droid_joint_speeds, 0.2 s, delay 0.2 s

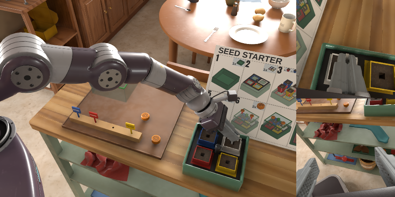R joints 53 47 13 130 65 55 -9, 289 -217 1024, 33 80 -50, 92 -40 -4, 94. L joints -1 68 32 32 -108 -31 -102, 700 68 943, 52 -50 -69, -70 -72 0, 4. Torso joints 832. Base. Camera 284 -286 1609, 25 66 -71, 92 -39 -4

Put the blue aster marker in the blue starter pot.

[0.00, 0.00, 0.00, 0.00, 0.00, 0.00, 0.00, 0.00, 0.00, -0.01, 0.01, 0.00, 0.00, 0.00, 0.00, 0.74, 0.000, 0.000, 0.000, 0.00]
